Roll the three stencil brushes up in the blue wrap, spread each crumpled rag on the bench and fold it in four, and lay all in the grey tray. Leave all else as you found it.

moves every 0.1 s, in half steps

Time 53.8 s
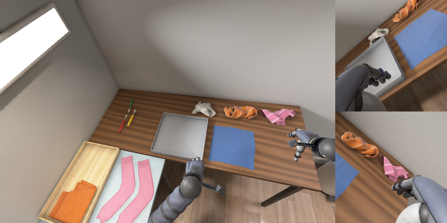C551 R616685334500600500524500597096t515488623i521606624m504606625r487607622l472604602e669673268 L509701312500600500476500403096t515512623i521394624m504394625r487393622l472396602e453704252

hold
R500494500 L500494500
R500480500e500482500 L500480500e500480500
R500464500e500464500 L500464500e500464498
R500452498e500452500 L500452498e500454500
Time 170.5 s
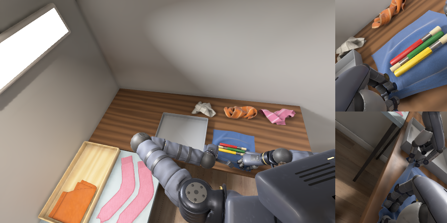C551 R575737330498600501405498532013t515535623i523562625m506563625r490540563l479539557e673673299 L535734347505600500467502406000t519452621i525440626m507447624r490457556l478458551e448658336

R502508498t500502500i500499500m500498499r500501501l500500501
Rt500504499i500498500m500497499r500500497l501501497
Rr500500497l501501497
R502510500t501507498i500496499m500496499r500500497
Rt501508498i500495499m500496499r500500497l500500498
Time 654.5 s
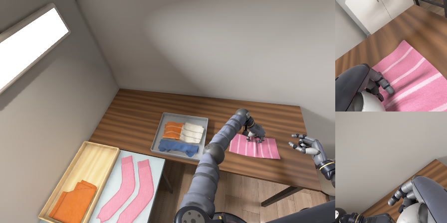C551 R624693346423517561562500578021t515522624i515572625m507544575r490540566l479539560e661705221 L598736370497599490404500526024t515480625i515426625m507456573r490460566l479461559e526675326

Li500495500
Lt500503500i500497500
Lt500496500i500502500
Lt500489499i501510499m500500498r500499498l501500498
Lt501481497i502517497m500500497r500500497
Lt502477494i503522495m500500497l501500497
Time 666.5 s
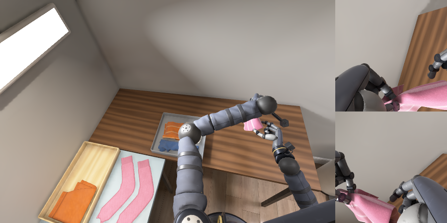C551 R593692367439521577578500562035t515512624i515581625m507544575r490540566l479539560e628721249 L584675382474593527429500430000t515459623i517445624m507455562r490457556l478458551e502649338

R494494506t501510499i501491499m500500498r500500498l500500498
R494494506t500505500i500495500m499500500r500500501l500499500
R496496504t500509499i500491499m500500499r500500499l500500499
Rt499499501i499501501m500500501r500500501l500500501
R500498500t500502500i500497500
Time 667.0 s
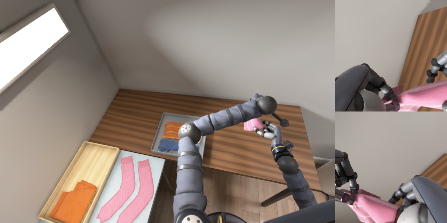C551 R592690368439521577578500562023t515521624i515573625m506544574r490540565l478539559e627721251 L584675382474593527429500430000t515459623i517445624m507455562r490457556l478458551e502649338

Rt501507499i501492499m500500498r500501498l501500499
Rt502518496i502481495m500500497r500500497l501500497
Rt502526493i503475492m500500497r500500497
Rt502525492i503477492m500500497r500500497l501500497
Rt501518493i502485494m500500497r500500497
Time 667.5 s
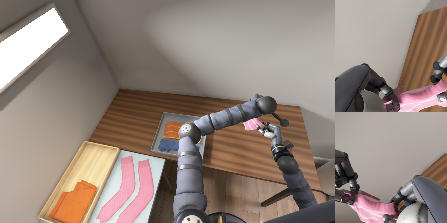C551 R592690368439521577578500562000t516539621i517554621m507544570r490540562l479539556e627721251 L584675382474593527429500430000t515459623i517446624m507455562r490457556l478458551e502649338

Rt502518493i503484493m500500497l500500498
Rt502519492i503483492m500500497r500500497l500500498
Rt502519492i503482492m500500497l500500498
Rt502520491i503480491m500500497r500501497l500501498
Rm500500497
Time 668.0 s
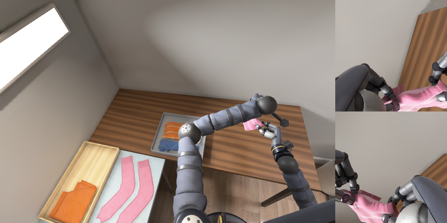C551 R592690368439521577578500562000t517539621i519554623m507544565r490540558l479540553e627721251 L584675382474593527429500430000t515459623i517445624m507455562r490457556l478458551e502649338

Rt501522491i501479490m500501498l500501499
Rm500501498r500501499l500501499
Rt501523490i502478489
Rt502524489i503477488r500501499l500501499
Rr499501499
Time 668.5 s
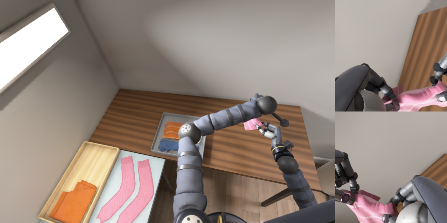C551 R592690368439521577578500562000t516539622i517554623m507545563r490542556l478542551e627721251 L584675382474593527429500430000t515459623i517445624m507455562r490457556l478458551e502649338

hold
Ri504476488r499501499
hold
Rr500501500
Rt503525489
hold
R498500502t503526488 L496500500500498498500
R488498506500496496500i505475487 L484500505500496496500
R476496511498494494500e507492524 L465500513498494492500
R459496520496490490500e522482543 L445502520497492486500
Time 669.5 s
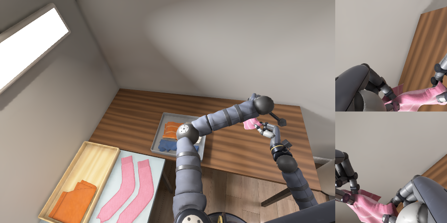C551 R589690369438522575577498564000t516539623i517553624m507545563r490543556l478542551e627721253 L581675383476593526430502428000t515459623i517446624m507455562r490457556l478458551e498650338

R449494528497488486500t503526488e524476555 L429504523495490480500
R445494530497486484500e510476556 L421506527495488480500
R441496530497486484500e500478554 L421506527497486480500
R441496530497486484500t503527488e510470560 L423508525497486480500
R443498530497486484500e512466560 L425510525495488480500
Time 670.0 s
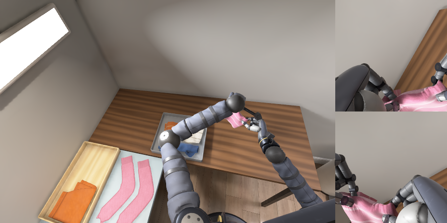C551 R576689376434532567569491572000t516539623i517554624m507545563r490543556l478542551e630714268 L563677388489597521439511422000t515459623i517445624m507455562r490457556l478458551e478656335

R445500532497486484500i505474487e500468556 L425510525495488480500
R441500532497486486500t503527487e488472552 L423512525495488480500
R439500530497486484500 L423516523497488480500
R439500530497486484500i505473486 L423518525497486480500
R441502532497486484500t503528487 L425520523495486480500e439512464
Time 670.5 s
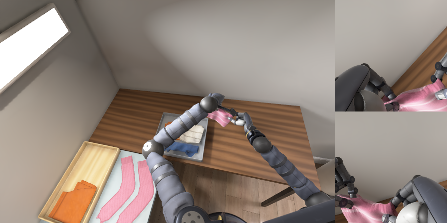C551 R558690385431545557556483581000t516539623i517553625m507545563r490543556l478542551e627706282 L541681395507598517452519414000t515459623i517445624m507455562r490457556l478458551e460662327

R441504532499486486500 L427522523495488480500e443508464
R441508532499486486500i505473485 L427522523497488480500
R441510532497486484500t503529486 L425526523497486480500
R439510532497486484500e468458545 L425528523497488480500
R437510532497486484500e468454545 L427530521497490482500
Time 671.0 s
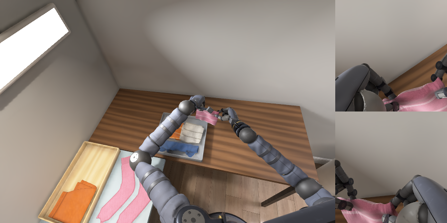C551 R542693393431556546542479588000t516539624i517553625m507545563r490543556l478542551e618697294 L522687401524596515467523409000t515459623i517445624m507455562r490457556l478458551e446665317

R439512534497486484500e472444549 L429530521497490486500
R439512534497486486500e474432551 L431530521498492490500
R439514534497486486500e470424549 L431532523498494490500
R441514532497488486500e460422543 L433532522498494490500
R451512526498490488500e461434533 L445528516498496492500
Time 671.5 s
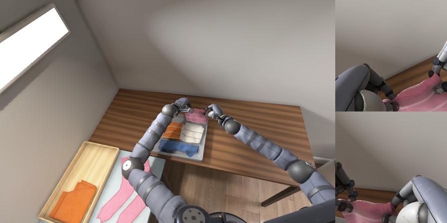C551 R525697401435567536527476593000t516539624i517553625m507545563r490543556l478542551e609679307 L504696407534593515476524406000t515459623i517445624m507455562r490457556l478458551e439666309

R465508519498492490500e467450521 L460520510500496496500
R484504509e482472509 L482510505
L496502502
hold
R502500498
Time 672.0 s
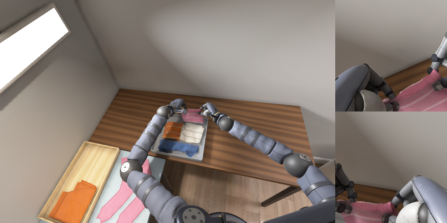C551 R520698404436570533523476594000t516539624i517553625m507545563r490543556l478542551e604672310 L499698409535592516478525406000t515459623i517445624m507455562r490457556l478458551e438666308

hold
hold
hold
hold
hold
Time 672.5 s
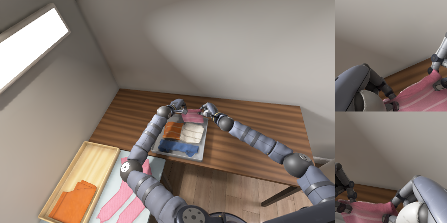C551 R520698404436570533523476594000t516539624i517553625m507545563r490543556l478542551e604672309 L499698409535592516478524406000t515459623i517445624m507455562r490457556l478458551e438666308

hold
hold
hold
hold
hold
R500504512504500498500e492490504 L500504512504500498500
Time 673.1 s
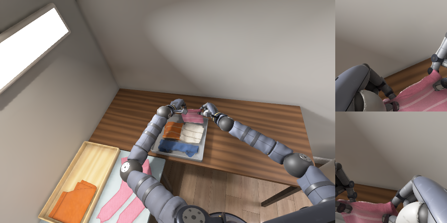C551 R520698404436570533523476594000t516539624i517553625m507545563r490543556l478542551e604672309 L499698409535592516478525406000t515459623i517445624m507455562r490457556l478458551e438666308

R499510524510500496500e482482505 L499510522508500496500
R499518528514500495500e476486503 L499520524512500496500
R499530522514500493500e474498499 L499530522514500497500
R500540510508502494500e474512493 L500542510510500498500
R498546498502502496500e480520489 L498548498
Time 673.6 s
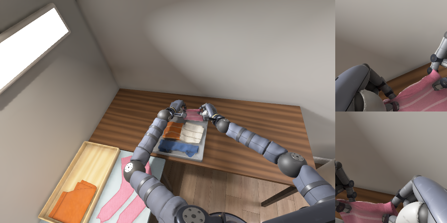C551 R520706409440569540522466591000t516539624i517553625m507545563r490543556l478542551e598671310 L498706414538589524478534408000t515459623i517445624m507455562r490457556l478458551e440671308

R495534478498502496500 L495536480
R491520462498502494500 L491520464
R490514456498502494500 L490512454
R488518454498502494500 L490516454
R490522456498502494500 L490524456
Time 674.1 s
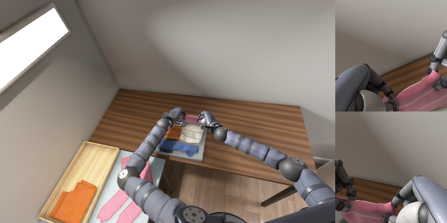C551 R517712399445573540522466591000t516539624i517553625m507545563r490543556l478542551e601677307 L496712404537589525479534409000t515459623i517445624m507455562r490457556l478458551e435671301

R490528458498502494500e508518492 L490528460
R489532462498502494500e504518492 L491530462
R489532462e502520490 L491532462
R491534464500502496500 L491534462
R491534464498502496500 L491534464
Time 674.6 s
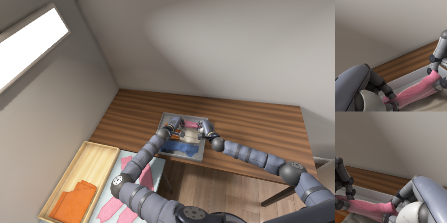C551 R515721389449576541522465591000t516539624i517553625m507545563r490543556l478542551e602682305 L494721394537589525478534409000t515459623i517445624m507455562r490457556l478458551e430670294

R489536464498502496500 L491536466
R491534468498502494500 L491534468
R491528474 L493528472
R495520480 L497520480
R498512488500500498500 L498512490
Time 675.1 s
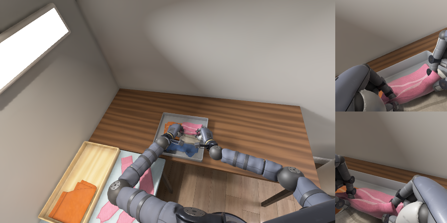C551 R513728382452578541522466591000t516539624i517553625m507545563r490543556l478542551e601688301 L492728387537589525478534408000t515459623i517445624m507455562r490457556l478458551e427671289

L500504496
hold
hold
R500502496 L500500496
R498504492 L498504492
R498504490t502521491i504480490m500500502r500499502l500499501 L498504492t503480491i503519491m500500502r500501502l501501501
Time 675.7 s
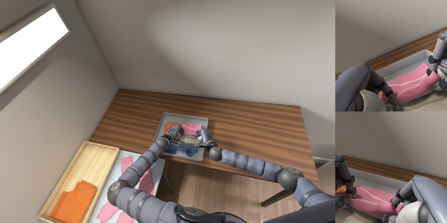C551 R513729381452578541522466591000t516539624i517553625m507545563r490543556l478542551e601689301 L492729386537589524478534408000t515459623i517445624m507455562r490457556l478458551e427671288

Rt500506497i500495497m500499507r500499504l501499503 L498502494t501496498i500505498m499501507r500503504l501501503
R500498494t500494500i499507500r500497507l501497506e504496504 L498498494t500508501i498494501m499500508r500502508l501502507
R498496494t500494501i499507501m499499509r500498507l501498507 L498496494t499509501i497493501m500500506r500501507
R498494496t500489501i499511501r500499505 L500494494t500512501i497489501
R498492496t500493501i499507501 L500494494t500506501i499494501m500500502r500500502l500500502
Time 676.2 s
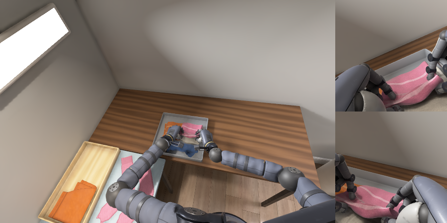C551 R513729380452578541522466591004t515533624i516561625m506543573r490540564l479539558e601688301 L491729385537589524479534408006t515468624i515439625m506455571r490460565l479460558e426670287

R500490494t500494500i500506500r500500502l500500501 L498492494t500505500i499495500m500500502
R500490490t500497500 L496490492t500503500i500497500r500500501l500501501
R500488488i500503500 L494488490m500500501
R503486486 L492486488m500501501
R503482482t500499500 L491480486
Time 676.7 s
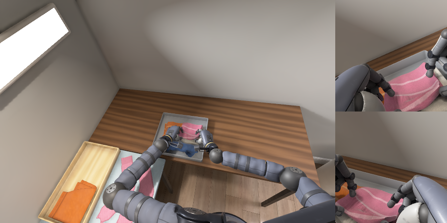C551 R513726377452578541522466591013t515527624i516567625m506543574r490540566l478539559e603688301 L490726382537589524478534408014t515473624i515433625m507456573r490460566l479461560e424668285

R505476478t500498500i499501500 L487476481t500501500i500498500m500501501
R507468472 L481468479
R513462468t500497500i499503500e530490507 L475462479t500503500i500497500
R521452467i500503500e538484509 L469452481
R527444469t500496500i500504500 L463444485t501504500i500497500
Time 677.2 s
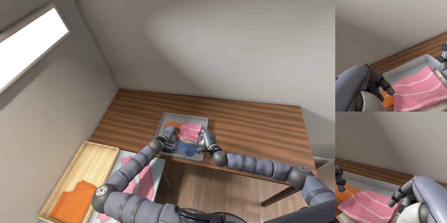C551 R516717370452578541522465591017t515524624i515569625m506543574r490540566l478539559e610687302 L484717377537589525479534409017t515476624i515431625m507456574r490460566l479461560e420655280

R533440473i500503500 L458438490t501504500i500497500
R535442475t500497500i500503500 L460440493t500503500
R531448481t500497500i500503500e536480507 L466448497t500503500i500497500
R522460489e526480507 L474460499
R512478494 L486478501
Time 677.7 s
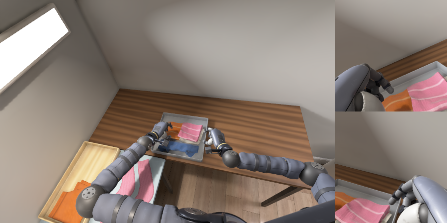C551 R524703364452578541522465591024t515520624i515574625m506543574r490540566l478539559e620683304 L475703376537589525478534409024t515480624i515426626m507457574r490460566l479461560e418639276

L496492502
R500500500 L500500500
hold
Rt500499500i499501500 Lt500501500i500499500
R506494494500500498500 L500496498
R514490491t500497500i500503500 L498490496500502500500t500503500i500497500
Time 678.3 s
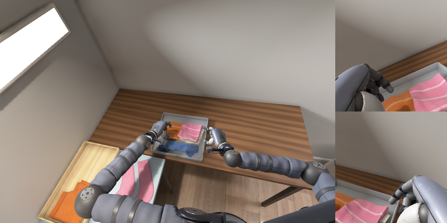C551 R525701363453578541522465591025t515519624i515575625m506543574r490540566l478539559e621682304 L474701376537589524478534408025t515481624i515425626m507457574r490460566l479461560e418638275

R525484485500500496500t500497500 L498482492502502502500t500503500i500497500
R531480481498498492500t500497500i500503500 L500476490502502502500t500503500
R535476479498498492500t500496500i500503500 L500474488502504502500t500504500i500496500
R535476479500500492500e530480503 L498474490t500503500i500497500
R533476477500500492500t500495500i500504500e528478503 L498476490502502502500t500505500i500495500
